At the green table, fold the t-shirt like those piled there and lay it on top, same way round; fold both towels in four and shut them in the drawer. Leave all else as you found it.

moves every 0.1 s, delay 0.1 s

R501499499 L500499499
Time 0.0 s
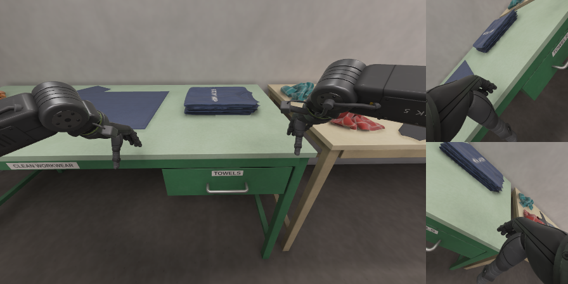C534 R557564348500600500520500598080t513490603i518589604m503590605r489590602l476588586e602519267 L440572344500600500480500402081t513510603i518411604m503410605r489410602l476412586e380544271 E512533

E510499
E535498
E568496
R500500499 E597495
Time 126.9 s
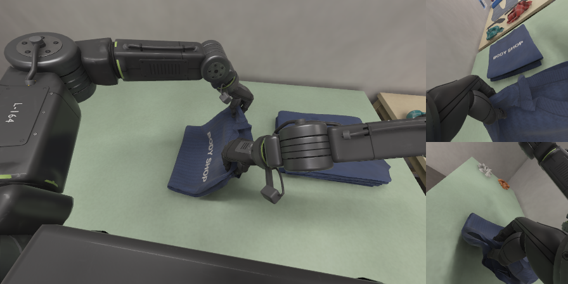C554 R512596298496600503417495555003t512527605i518543606m504541607r490538602l476540592e608545282 L520596347493600498406493466006t512476605i518458606m502458607r488459603l477460592e431541317 E509554

R482472504499499499500 L481472504501500497500e481489493
R483472504499499499500 L481472504
R483473504499499499500 L481472504501500497500
R483473504499499499500e482477509 L481472504
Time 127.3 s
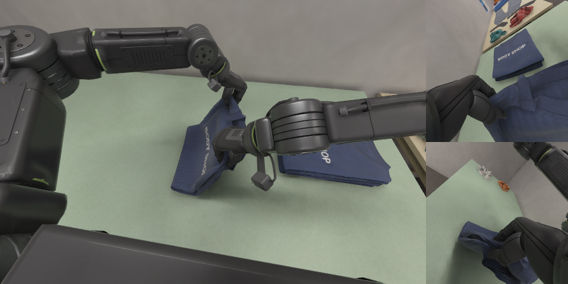C554 R507587300497600502416497555003t512527605i518543606m504541607r490538602l476540592e603539286 L514587349496600498406495466006t512476605i518458606m502458607r488459603l477460592e426538315 E509554

R483473504499499499500 L482473504501500497500
R483473503 L482473504
R484474503500499499500 L482474504501500498500
R484475503500499499500 L482474504501500498500
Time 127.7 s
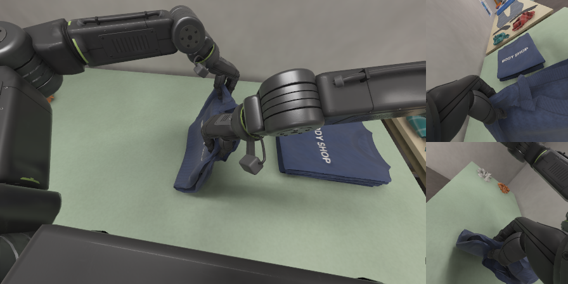C554 R501579302499600501416498554003t512527605i518543606m504541607r490538602l476540592e598532289 L509579350499600499406498466006t512476605i518458606m502458607r488459603l477460592e420536313 E509554

R485475503500499499500 L482475504501499498500
R485475503 L483475504
R485475503500498500500 L483475504501498499500
R485476503 L483475503500498500500
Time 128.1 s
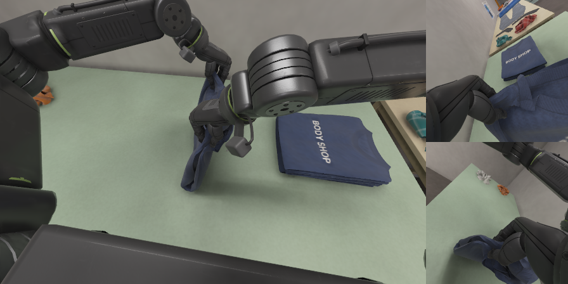C554 R497571303500600501415500553003t512527605i518543606m504541607r490538602l476540592e593527290 L503571352501600500406500465006t512476605i518458606m502458607r488459603l477460592e416535311 E509554

R485476503500498500500 L483475503e493490494
R485476503500498500500 L483476503500498500500
R485476502 L484476503
R486477502500498500500 L484477503500498500500
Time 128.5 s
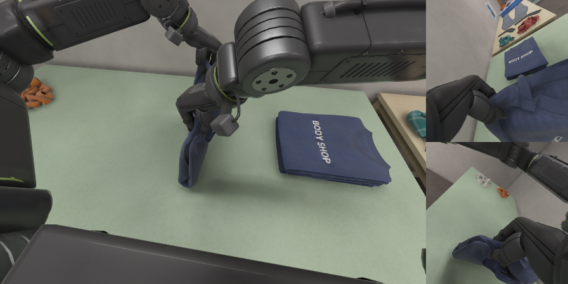C554 R492564304500600500414500551003t513527605i518543606m504541607r490538602l476540592e588523292 L498564353501600500407501463006t512476605i518458606m502458607r488459603l477460592e413532308 E509554

R486477502 L484477503
R487477503500498501500 L484477503500498501500
R487478502500498501500 L484477503501498501500
R487478502 L484478503
